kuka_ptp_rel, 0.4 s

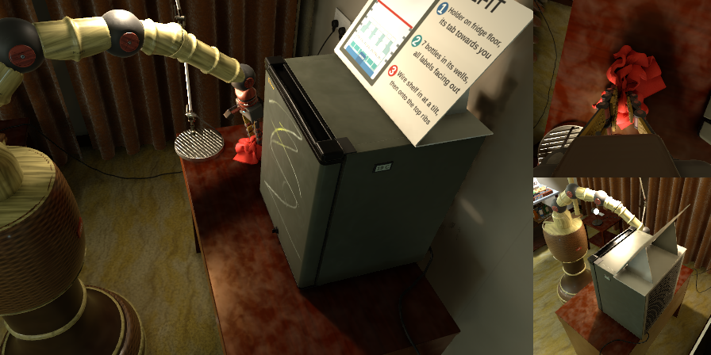R joints -25 49 36 42 0 38 0, 772 356 823, 21 11 -97, 43 -90 0, 15. Torso joints 266. Base. Camera 561 -840 1780, 15 71 -69, 98 -17 5

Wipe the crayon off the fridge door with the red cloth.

PTP_REL {A1 0.01, A2 -16.80, A3 12.15, A4 12.87, A5 0.32, A6 -22.94, A7 -0.37}
GRIP(8.4)
